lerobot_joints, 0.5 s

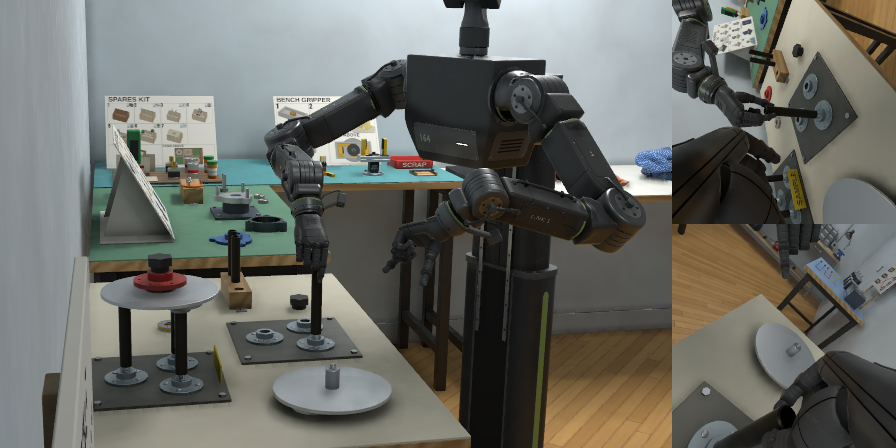R joints 62 21 -81 89 62 -51 2, 507 60 152, 1 0 -100, 43 90 1, 8, tips 11 25 106, 14 53 105, 5 38 58, -8 35 52, -18 34 47. L joints 3 49 0 112 80 -67 -87, 481 285 201, 57 0 -82, 0 100 0, 61, tips 13 11 103, 13 -89 104, 5 -37 63, -8 -34 56, -18 -33 50. Torso joints 829. Base. Camera 1575 1510 649, -59 -78 -21, -80 60 2
{"right_j1.pos": 61.5, "right_j2.pos": 20.5, "right_j3.pos": -80.8, "right_j4.pos": 88.9, "right_j5.pos": 61.8, "right_j6.pos": -50.6, "right_j7.pos": 2.3, "right_grip.pos": 10, "right_thumb_x.pos": 11.0, "right_thumb_y.pos": 24.7, "right_thumb_z.pos": 105.6, "right_index_x.pos": 14.2, "right_index_y.pos": 53.0, "right_index_z.pos": 105.5, "right_middle_x.pos": 5.0, "right_middle_y.pos": 38.1, "right_middle_z.pos": 58.3, "right_ring_x.pos": -8.2, "right_ring_y.pos": 34.8, "right_ring_z.pos": 51.5, "right_little_x.pos": -18.3, "right_little_y.pos": 34.3, "right_little_z.pos": 47.2, "left_j1.pos": 2.8, "left_j2.pos": 48.5, "left_j3.pos": 0.1, "left_j4.pos": 111.5, "left_j5.pos": 80.3, "left_j6.pos": -66.6, "left_j7.pos": -87.4, "left_grip.pos": 75, "left_thumb_x.pos": 12.7, "left_thumb_y.pos": 10.6, "left_thumb_z.pos": 103.2, "left_index_x.pos": 12.6, "left_index_y.pos": -88.8, "left_index_z.pos": 103.8, "left_middle_x.pos": 4.8, "left_middle_y.pos": -36.8, "left_middle_z.pos": 62.7, "left_ring_x.pos": -8.4, "left_ring_y.pos": -33.7, "left_ring_z.pos": 55.8, "left_little_x.pos": -18.3, "left_little_y.pos": -32.7, "left_little_z.pos": 50.3, "t1.pos": 829.4, "forward.pos": 0.0, "left.pos": 0.0, "turn_left.pos": 0.0}

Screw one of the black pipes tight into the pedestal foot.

{"right_j1.pos": 61.5, "right_j2.pos": 20.5, "right_j3.pos": -80.8, "right_j4.pos": 88.8, "right_j5.pos": 61.8, "right_j6.pos": -50.7, "right_j7.pos": 2.4, "right_grip.pos": 17, "right_thumb_x.pos": 10.5, "right_thumb_y.pos": 22.0, "right_thumb_z.pos": 105.3, "right_index_x.pos": 17.0, "right_index_y.pos": 57.8, "right_index_z.pos": 105.1, "right_middle_x.pos": 5.0, "right_middle_y.pos": 38.1, "right_middle_z.pos": 58.3, "right_ring_x.pos": -8.2, "right_ring_y.pos": 34.8, "right_ring_z.pos": 50.8, "right_little_x.pos": -18.1, "right_little_y.pos": 34.3, "right_little_z.pos": 47.3, "left_j1.pos": 2.9, "left_j2.pos": 48.5, "left_j3.pos": 0.0, "left_j4.pos": 111.5, "left_j5.pos": 80.3, "left_j6.pos": -66.7, "left_j7.pos": -87.4, "left_grip.pos": 76, "left_thumb_x.pos": 12.6, "left_thumb_y.pos": 10.3, "left_thumb_z.pos": 103.3, "left_index_x.pos": 13.0, "left_index_y.pos": -89.0, "left_index_z.pos": 104.2, "left_middle_x.pos": 4.8, "left_middle_y.pos": -36.7, "left_middle_z.pos": 62.6, "left_ring_x.pos": -9.0, "left_ring_y.pos": -33.9, "left_ring_z.pos": 55.8, "left_little_x.pos": -18.1, "left_little_y.pos": -32.5, "left_little_z.pos": 50.7, "t1.pos": 829.5, "forward.pos": 0.0, "left.pos": 0.0, "turn_left.pos": 0.0}
